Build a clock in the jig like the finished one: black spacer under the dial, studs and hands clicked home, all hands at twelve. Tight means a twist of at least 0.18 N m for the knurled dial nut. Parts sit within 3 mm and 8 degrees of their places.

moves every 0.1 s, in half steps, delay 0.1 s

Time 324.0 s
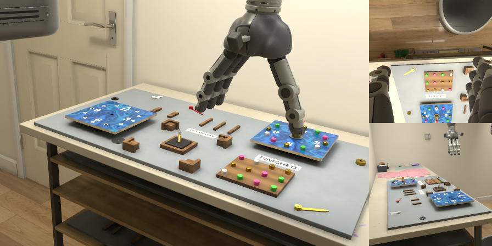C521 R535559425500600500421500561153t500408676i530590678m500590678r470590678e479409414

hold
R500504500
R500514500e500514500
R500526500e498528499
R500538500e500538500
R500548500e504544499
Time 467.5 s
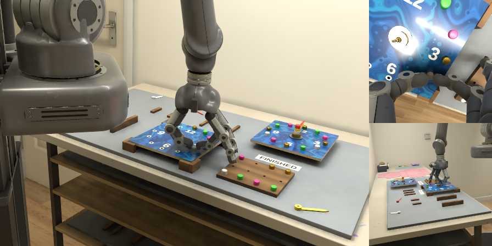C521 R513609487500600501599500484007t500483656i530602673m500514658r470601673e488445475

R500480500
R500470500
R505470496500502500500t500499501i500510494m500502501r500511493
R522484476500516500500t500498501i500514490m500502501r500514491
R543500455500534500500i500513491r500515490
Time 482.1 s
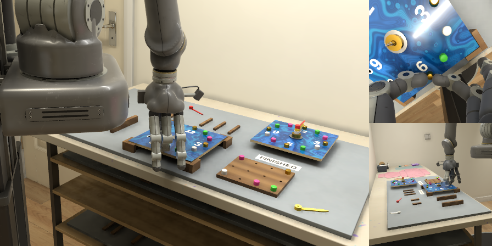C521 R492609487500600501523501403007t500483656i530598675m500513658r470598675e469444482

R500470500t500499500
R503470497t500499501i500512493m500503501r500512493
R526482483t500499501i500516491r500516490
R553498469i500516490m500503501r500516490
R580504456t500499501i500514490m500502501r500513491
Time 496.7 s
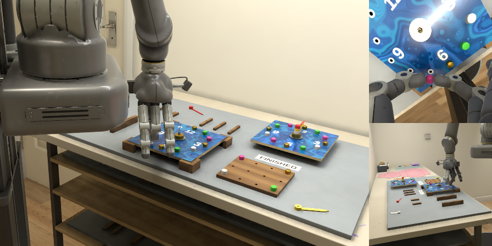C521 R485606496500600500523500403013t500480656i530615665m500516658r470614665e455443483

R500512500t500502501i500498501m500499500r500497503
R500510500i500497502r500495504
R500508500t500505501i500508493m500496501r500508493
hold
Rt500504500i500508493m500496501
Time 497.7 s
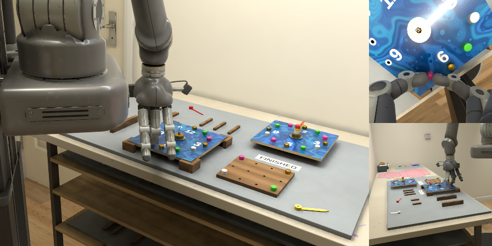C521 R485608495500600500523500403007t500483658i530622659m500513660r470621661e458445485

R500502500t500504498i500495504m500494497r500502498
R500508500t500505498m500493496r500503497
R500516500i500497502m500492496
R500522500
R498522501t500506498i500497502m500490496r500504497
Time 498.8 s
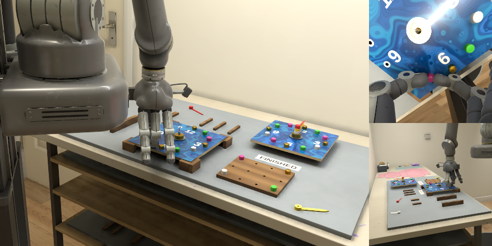C521 R485610496500600501523501403008t500484655i530614666m500515658r470617663e461446486

R497490499m500501500
R497478499
R500470500
R502466499t500498501i500505496m500502500r500504497
R519478486t500498502i500507494m500502501r500505496
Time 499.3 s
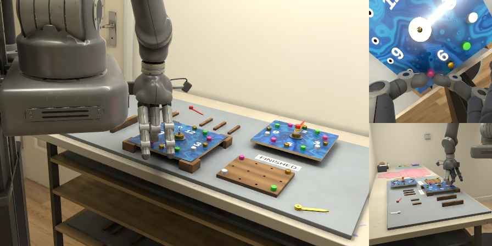C521 R485606496500600501523500403009t500483655i530615665m500515659r470617663e455443483

R545494469t500497502i500508494r500505495
R574506454i500506495r500503497
R590508445m500501501r500503498
R595506437t500499501i500502499r500505496
R599506433
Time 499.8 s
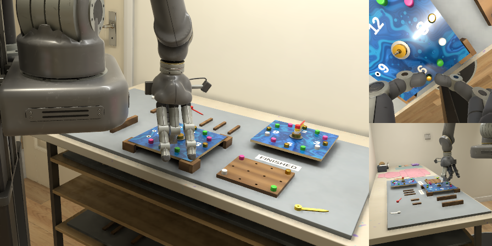C521 R502604485500600500523500403014t500480657i530623658m500517660r470622660e472442478

R601508435r500502498
R600508437
R586506441
R569504453
R542506472
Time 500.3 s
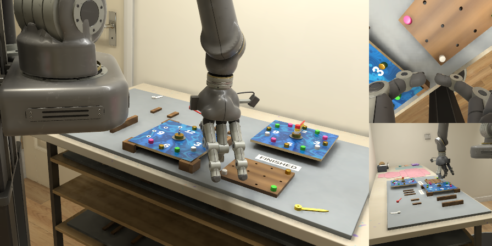C521 R526606469500600501523501403015t500480658i530625657m500518660r470625657e489445473

R516508491
R502508499
hold
hold
hold
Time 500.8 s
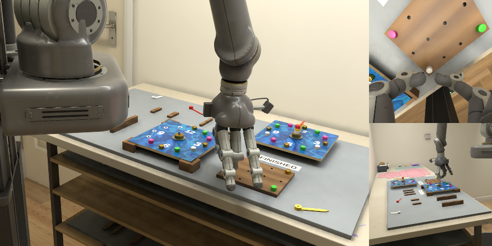C521 R532607465500600500523500403015t500480658i530625657m500518660r470625657e494447472

R499512503
R499524503
R501526502
R501520502t500505500m500496500
R500510500m500495500
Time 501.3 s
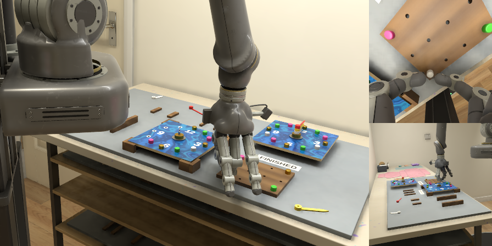C521 R532612466500600500523500403015t500480658i530625657m500518660r470625657e497450473

R500502500500500500500t500505500m500495500
Rt500504500m500495500
Rt500499500m500499500
Rt500500499i500496503m500497498r500496503
Ri500493506r500493506
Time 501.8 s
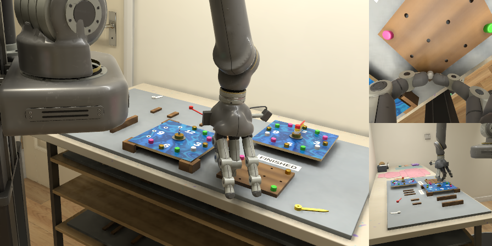C521 R532613466500600500523500403007t500484659i530624657m500514661r470625657e499451473

R500494500t500502498i500493506m500496498r500493506
R500486500i500494505m500497499r500493505
R500476500t500503499i500493505r500493505
R497470503i500494504r500494504
R476474518500504500500i500495503r500496503
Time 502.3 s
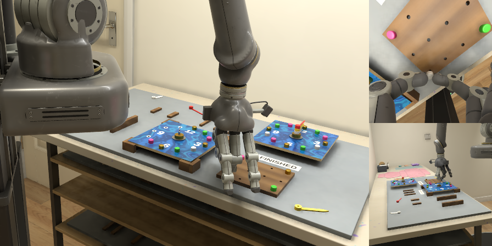C521 R532609466500600500523500403007t500483658i530614665m500513660r470614665e496449473

R455480537500508500500
R435482552498512501500
R422480564498516501500
R415482569500522500500
R413488571500524500500
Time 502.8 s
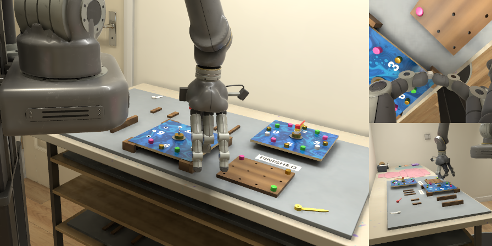C521 R516603479500600500511500401007t500484658i530611667m500513660r470611667e478444478

R413492571500522500500
R413494571500522500500
R413494571501522502500
R417494568501518502500
R431496555500514500500
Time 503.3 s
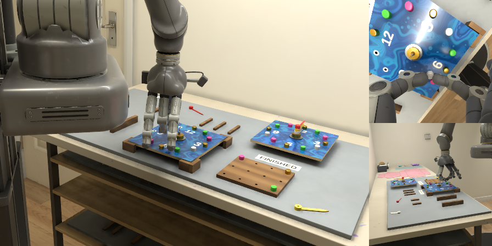C521 R489600500500600499488499401007t500484658i530611667m500513660r470611668e446444484

R450498541502508499500
R474502523503504501500
R494508506
hold
hold
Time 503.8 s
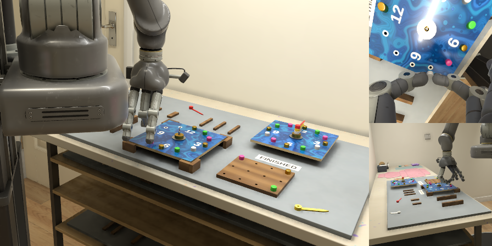C521 R482601506500600500483500401007t500484658i530611667m500513660r470611668e440445485

hold
hold
R499518498
R499532498
R502532499
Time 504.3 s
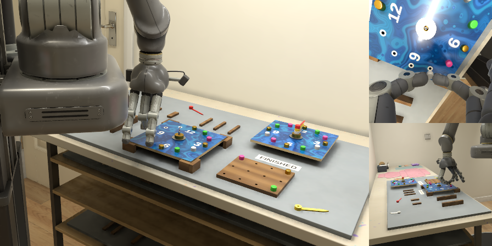C521 R482605506500600500483500401007t500484658i530611667m500513660r470611668e442447487

R499524498e507518521
R499514498e500512513
Re501504504
hold
hold
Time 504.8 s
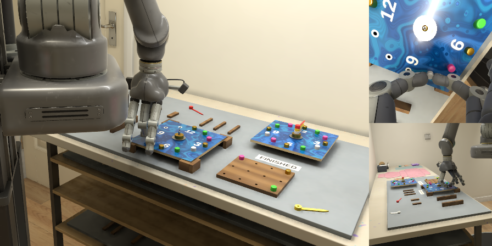C521 R482608506500600500483500401007t500484658i530611667m500513660r470611668e443450490

R500502500t500507496i500501500m500489494r500501500
R500506500t500514492i500499501m500478487r500499501
R500516500t500518488i500495503m500472481r500495503
R500526500i500492505r500496503
R499526498i500492505m500471481r500495503
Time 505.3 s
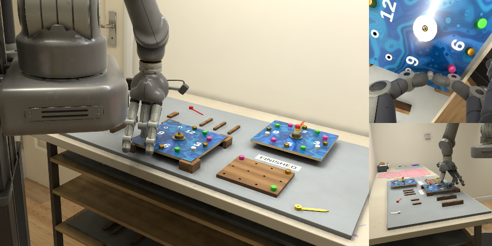C521 R482609506500600501483501401007t500484657i530608669m500514659r470608669e444450491

Rt500519489i500493504r500495503
Ri500494503m500470481r500497502
Rt500520489m500469481r500497502
R499520498t500515492m500476486
R499510498t500505498i500501500m500491497r500499500
R499500498t500499500i500502499m500500501r500501499
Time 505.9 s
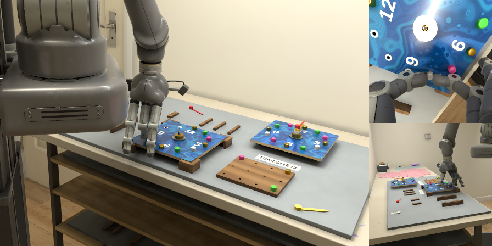C521 R482609506500600501483501401008t500483656i530599674m500514658r470603673e445450491

R500492500t500498500i500502499m500502500
R500482500
R500470500i500504498m500503500r500503498
R505466496500498500500i500513492m500503501r500512492
R532476488500490500500t500499501i500516490r500515489
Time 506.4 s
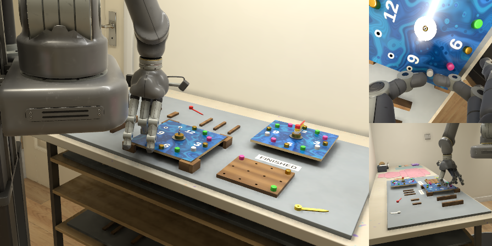C521 R482605506500600500483500401011t500481657i530602673m500515659r470604672e442448488

R562486476498482501500i500516489m500502501r500515489
R590488466498470501500t500499501i500512491r500510492
R604486459500458500500i500508494r500507495
R611486455500450500500
R613490454500444500500i500502498
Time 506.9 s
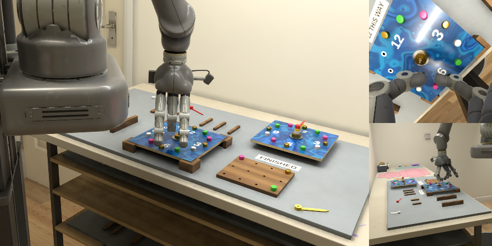C521 R501600498500600500507500400014t500480658i530623659m500517660r470622659e456444484

R612496455500440500500
R612498455499438498500
R613500454499438498500i500503497
R613502454500438500500
R612510455500440500500
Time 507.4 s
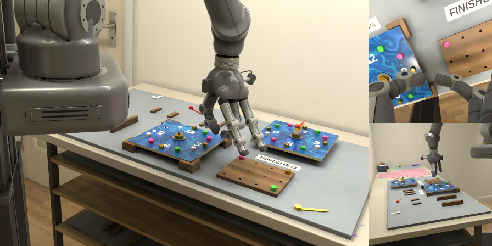C521 R532599486500600500561500421014t500480658i530622659m500518660r470624657e482445478

R612516455502444499500
R610522455502448499500
R606526458499456498500
R586524467499468498500
R563518474501480497500
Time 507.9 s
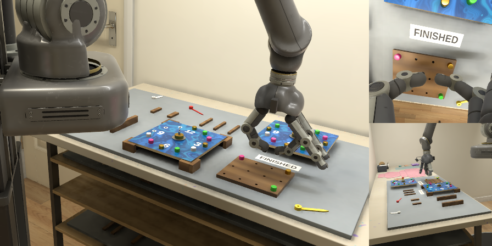C521 R566605473499600500594500465014t500480658i530622659m500518660r470624657e510456467

R533514485501490497500
R510510497
R499506503
hold
R500500500
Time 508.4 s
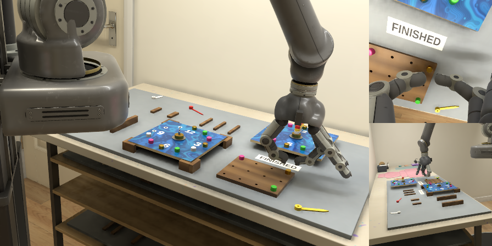C521 R572607470500600500596500472014t500480658i530622659m500518660r470624657e514459466

hold
R499502503
R499512503
R499522503500502500500
R501524502
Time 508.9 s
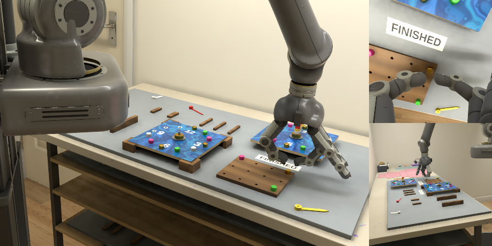C521 R572609470500600500596500471014t500480658i530622659m500518660r470624657e514459466

R501520502500500500500t500504500i500503497m500496500
R500512500t500505500
Rm500496500
Rt500504500i500503497m500496500
Rt500499500m500499500
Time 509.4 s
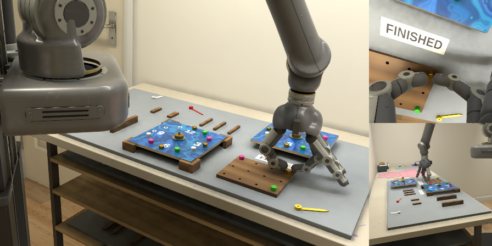C521 R572613471500600500596500471007t500484658i530622660m500514660r470624657e516462467

Rt500500499i500502498m500498499r500499501
Ri500499500r500496503
R500494500t500502499i500498501m500497499r500495505
R500484500i500498501r500495505
R499474498i500501499r500493505
